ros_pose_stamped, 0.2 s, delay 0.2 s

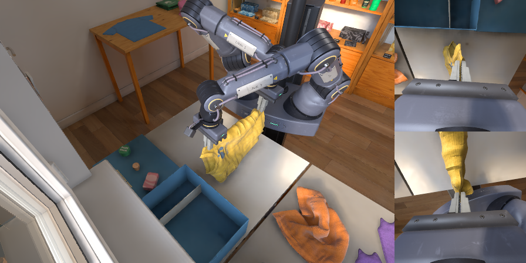R 266 13 192, -2 -8 -100, -28 -96 8, 3. L 535 -67 192, -2 -7 -100, -28 -96 8, 4. Base. Camera 977 216 814, -55 -41 -72, -54 84 -6
right_pose: {position: {x: 0.2657, y: 0.0131, z: 0.1923}, orientation: {x: 0.989, y: -0.142, z: -0.006, w: 0.042}}
right_gripper: {position: 0.0032}
left_pose: {position: {x: 0.5345, y: -0.0671, z: 0.1917}, orientation: {x: 0.989, y: -0.143, z: -0.005, w: 0.038}}
left_gripper: {position: 0.0035}
base: {forward: 0.0000, left: 0.0000, turn_left: 0.000}

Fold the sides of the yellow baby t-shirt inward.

right_pose: {position: {x: 0.2602, y: -0.0061, z: 0.2363}, orientation: {x: 0.988, y: -0.133, z: -0.010, w: 0.073}}
right_gripper: {position: 0.0008}
left_pose: {position: {x: 0.5328, y: -0.0768, z: 0.2346}, orientation: {x: 0.989, y: -0.127, z: -0.010, w: 0.070}}
left_gripper: {position: 0.0017}
